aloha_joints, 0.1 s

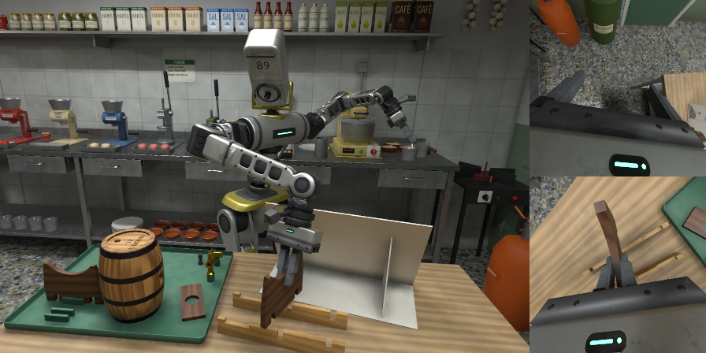R joints 103 48 -117 73 -97 80 102, 544 -421 976, 8 -35 -93, -97 -23 0, 12. L joints 47 111 -27 123 -96 74 52, 375 473 1167, 55 29 -78, 46 -89 0, 110. Torso joints 442. Base. Camera 987 -884 1403, -71 64 -29, 67 75 2
[0.814, 1.935, -0.476, 2.147, -1.671, 1.299, 0.901, 1.00, 1.800, 0.842, -2.047, 1.281, -1.701, 1.396, 1.783, 0.11, 0.442, 0.000, 0.000, 0.000]

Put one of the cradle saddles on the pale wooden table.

[0.815, 1.936, -0.477, 2.147, -1.670, 1.298, 0.900, 1.00, 1.754, 0.726, -2.019, 1.215, -1.706, 1.347, 1.702, 0.00, 0.442, 0.000, 0.000, 0.000]
